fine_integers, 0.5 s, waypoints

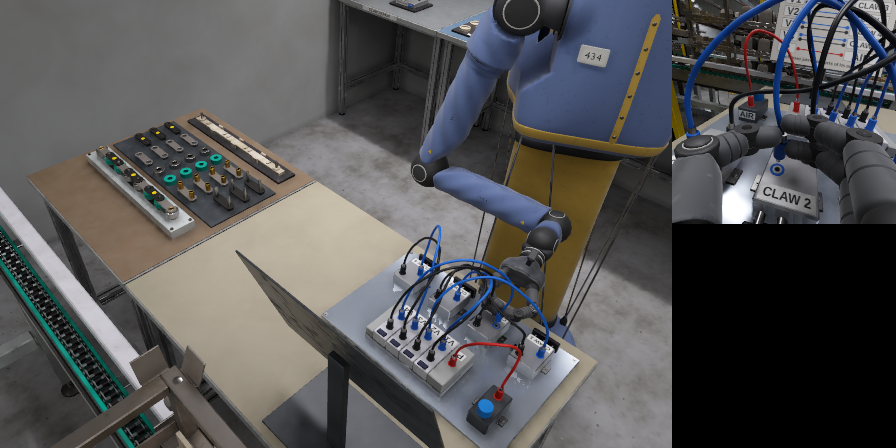R 596 -135 99, 95 -30 -13, -29 -95 8, 0, tips 0 -14 159, 15 6 160, -15 12 160. Base. Camera 1529 -246 1087, -73 -23 -65, -31 95 2
59630,-13536,9914,21734,-2476,18912,0,0,-1351,15942,1517,558,16035,-1517,1166,16026,0,0,0

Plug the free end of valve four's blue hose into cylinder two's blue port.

59558,-13494,8211,21798,-2431,18795,0,0,725,14448,1517,-855,15046,-1517,-740,15028,-1,-4,3
